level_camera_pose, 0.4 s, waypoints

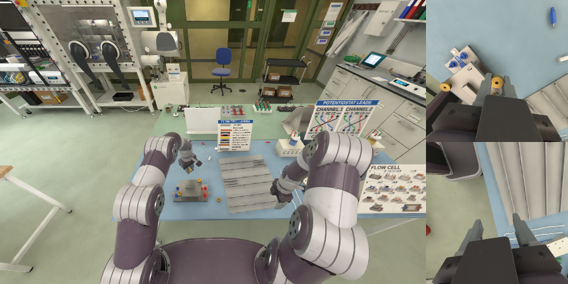R 310 695 313, 0 100 1, -1 -1 100, 64. L -146 739 520, 0 100 1, 71 0 70, 25. Base. Camera 868, 0 69 72, 100 0 0
R578674328500600501499499600064 L463685380500600501571500570025 B500500500

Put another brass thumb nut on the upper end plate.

L458684374500600501494499600020
